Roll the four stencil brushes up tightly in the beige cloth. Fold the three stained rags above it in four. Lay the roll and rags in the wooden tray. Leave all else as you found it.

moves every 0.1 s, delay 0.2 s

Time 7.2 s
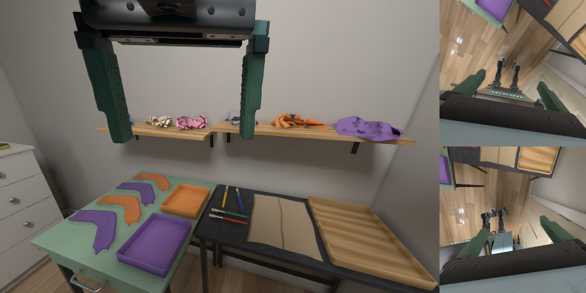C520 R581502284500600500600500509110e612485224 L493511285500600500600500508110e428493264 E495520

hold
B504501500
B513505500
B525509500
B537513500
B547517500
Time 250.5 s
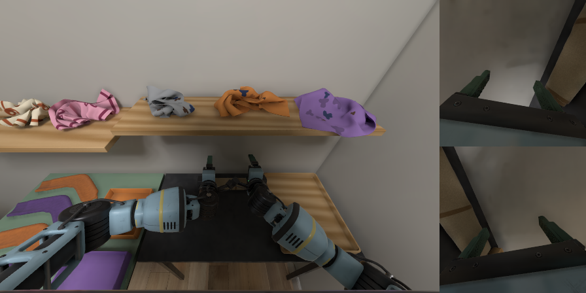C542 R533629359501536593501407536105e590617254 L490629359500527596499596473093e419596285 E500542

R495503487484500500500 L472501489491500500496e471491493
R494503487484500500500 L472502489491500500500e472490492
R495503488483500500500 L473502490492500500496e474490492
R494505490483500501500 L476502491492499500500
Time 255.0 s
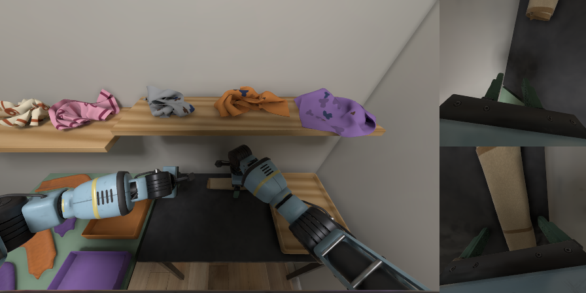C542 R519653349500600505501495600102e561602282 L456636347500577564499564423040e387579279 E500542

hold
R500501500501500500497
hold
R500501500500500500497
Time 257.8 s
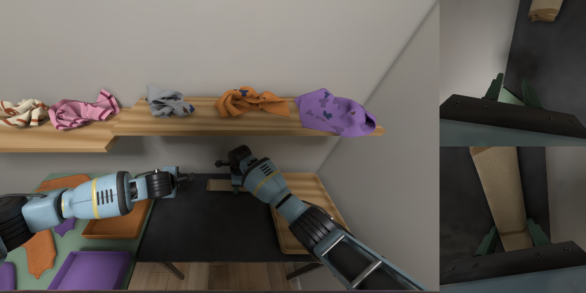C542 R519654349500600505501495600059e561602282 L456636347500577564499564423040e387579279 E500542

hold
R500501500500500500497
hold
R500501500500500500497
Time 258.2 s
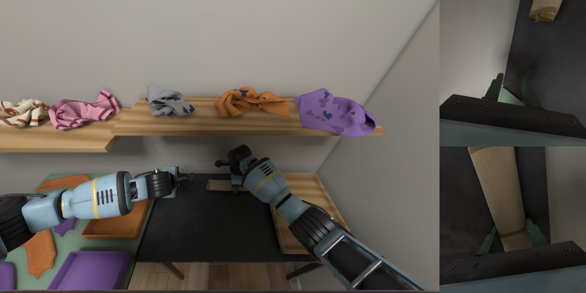C542 R519653349500600505501495600051e561602282 L456636347500577564499564423040e387579279 E500542

hold
R500500500500500500497
hold
R500500500500500500497
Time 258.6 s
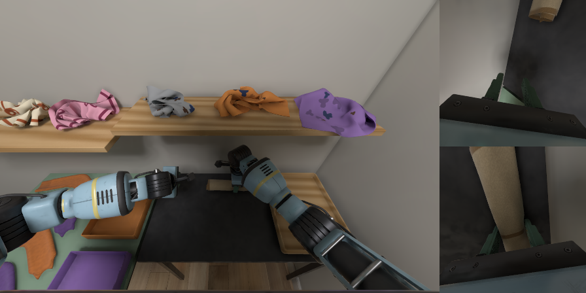C542 R519654349500600505501495600048e561602282 L456636347500577564499564423040e387579279 E500542

hold
R500500500500500500497
hold
hold
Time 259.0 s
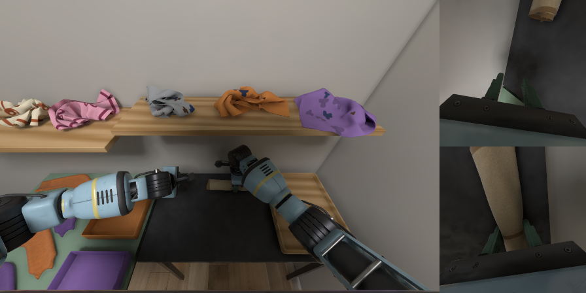C542 R519654349500600505501495600042e561602282 L456636347500577564499564423040e387579279 E500542

hold
hold
hold
hold
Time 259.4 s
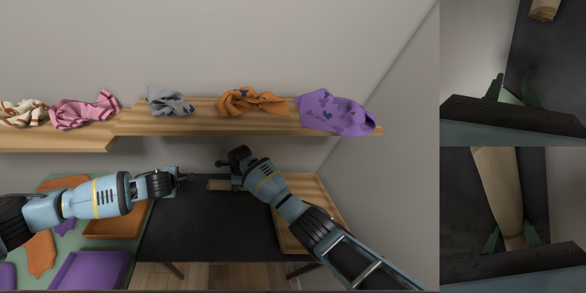C542 R519653349500600505501495600041e561602282 L456636347500577564499564423040e387579279 E500542

hold
hold
hold
hold
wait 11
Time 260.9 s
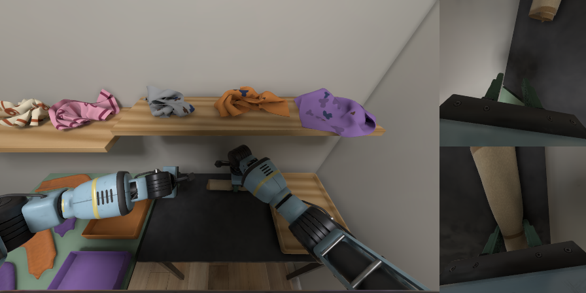C542 R519653349500600505501495600041e561602282 L456636347500577564499564423040e387579279 E500542

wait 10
R500501499
hold
R500501498
hold
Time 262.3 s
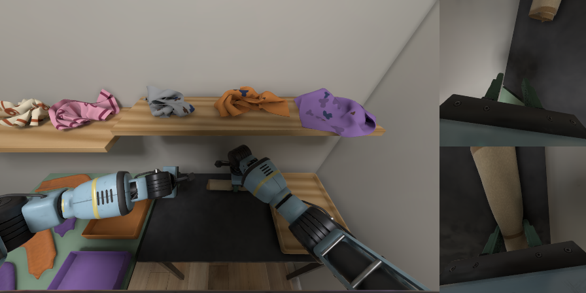C542 R519653349500600505501495600041e561602282 L456636347500577564499564423040e387579279 E500542

R500501498
R500501498
R500501498
R500501498
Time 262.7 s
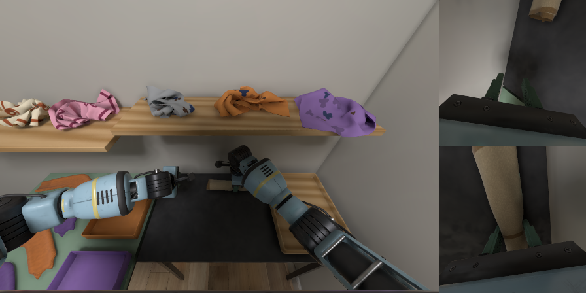C542 R519653349500600506501494600041e561602281 L456636347500577564499564423040e387579279 E500542

hold
R500501498
hold
R500502498
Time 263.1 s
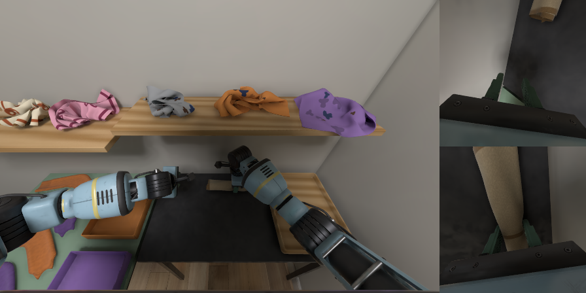C542 R518653348500600506501494600041e561603281 L456636347500577564499564423040e387579279 E500542

R500502497
hold
R501501498
R501501498
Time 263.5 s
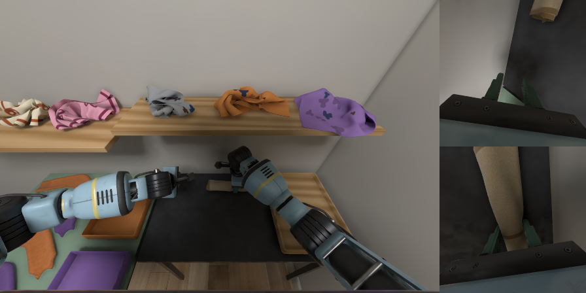C542 R518653348500600506501494600041e562603280 L456636347500577564499564423040e387579279 E500542

R500501498500500500497
R500501498500500500508
R500501498500500500508
hold
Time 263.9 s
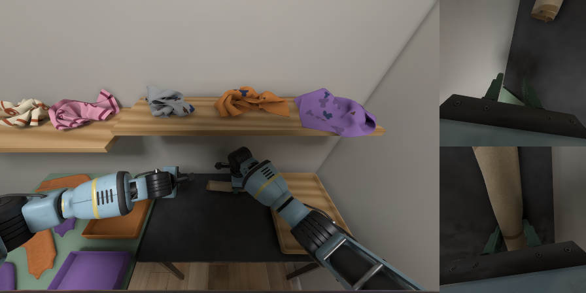C542 R519654347500600506501494600038e562604280 L456636347500577564499564423040e387579279 E500542

hold
hold
hold
hold
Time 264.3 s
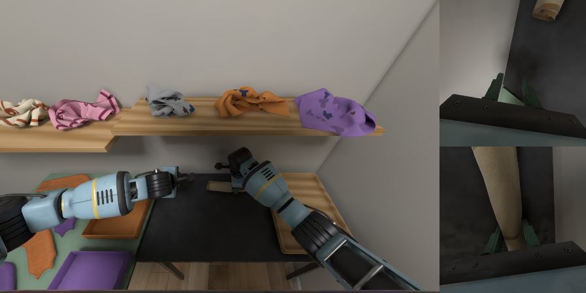C542 R519654347500600506501494600038e562604280 L456636347500577564499564423040e387579279 E500542

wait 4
R500501500499500500507
hold
R500502499500500500507
hold
R500500500
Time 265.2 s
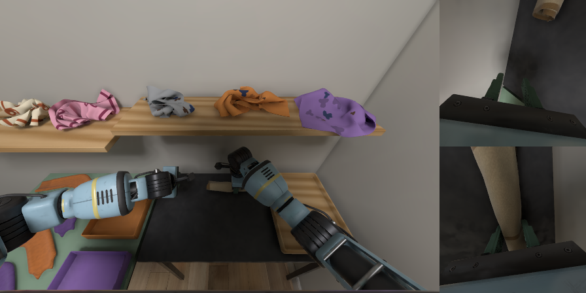C542 R519653347500600506501494600037e562604280 L456636347500577564499564423040e387579279 E500542

R500499500
R500496500500500500507
R500494500500500500507
R500492500501500500507
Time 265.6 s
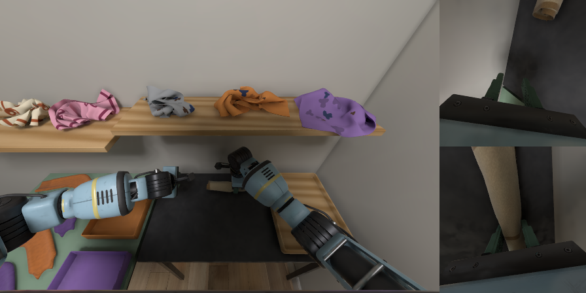C542 R519653347500600506501494600035e563604280 L456636347500577564499564423040e387579279 E500542

R500490500501500500507
R500488500501500500507
R500486501502500500507
R500486500502500500507
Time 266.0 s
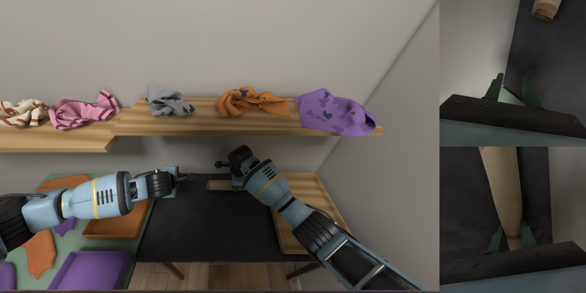C542 R519650346500600507501493600029e563604280 L456636347500577564499564423040e387579279 E500542

R500486500502500500507
R499487500501500500507
R500489500501500500507
R500494500501500500507
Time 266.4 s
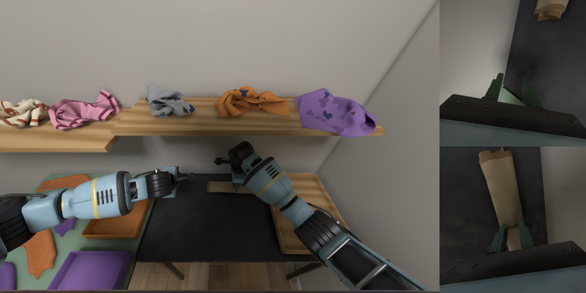C542 R519644346500599510501490599023e565603280 L456636347500577564499564423040e387579279 E500542

R500498500500500500507
R500500500500500500507
R500500500500500500507
R500500500500500500507
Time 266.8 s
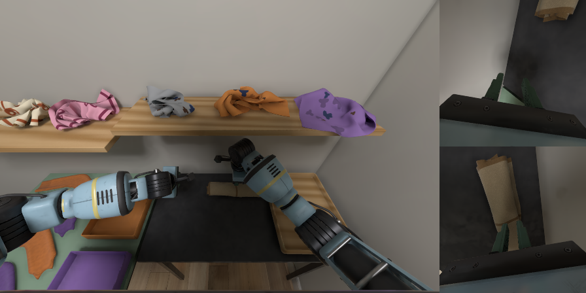C542 R519641346500599511501489599015e565603281 L456636347500577564499564423040e387579279 E500542

R500500500500500500507
R500500500500500500507
R500500500500500500507
R500500500500500500507
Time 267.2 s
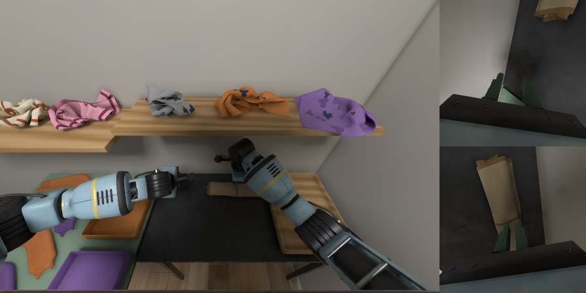C542 R519641346500599511501489599009e565603281 L456636347500577564499564423040e387579279 E500542

R500500500500500500507
R500500500500500500507
R500500500500500500507
R500501500500500500507e495504496
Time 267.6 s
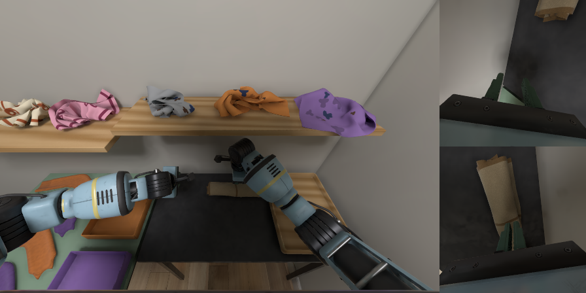C542 R519641346500599511501489599003e565603281 L456636347500577564499564423040e387579279 E500542

R500501500500500500507e488508493
R500501500500500500490e484509491
R500500500e482508490
Re485506492
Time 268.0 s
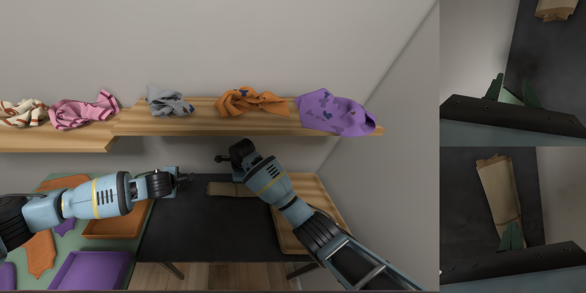C542 R519641346500599511501489599000e562604279 L456636347500577564499564423040e387579279 E500542

hold
hold
hold
hold
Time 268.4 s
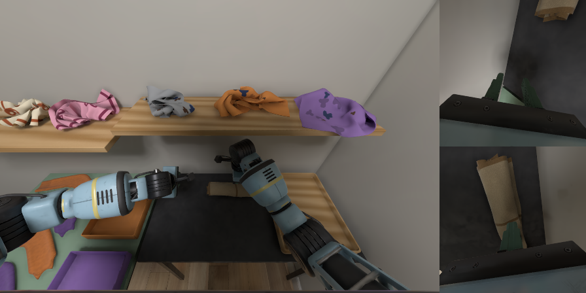C542 R519641346500599511502489599000e557607276 L456636347500577564499564423040e387579279 E500542

Le501510495
Le502518490
Le503520489
Le504519490
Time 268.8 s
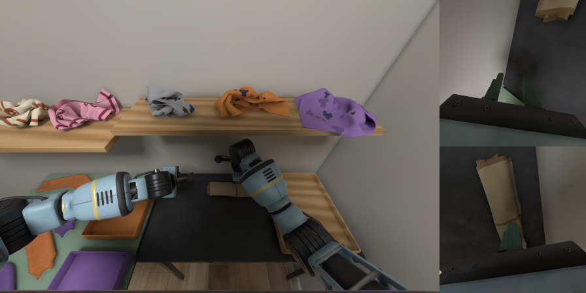C542 R519641346500599511502489599000e557607276 L456636347500577564499564423040e388583277 E500542

Le505520489
Le505516491
L500500500
hold
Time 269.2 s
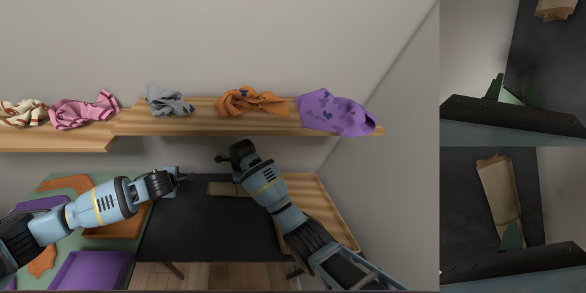C542 R519641346500599511502489599000e557607276 L456636347500577564499564423040e389589273 E500542

hold
R504500499500500500540 L506501500497500500540
R510501499499500500540 L512503500493500500540
R516502499498500500540 L519505500489500500540
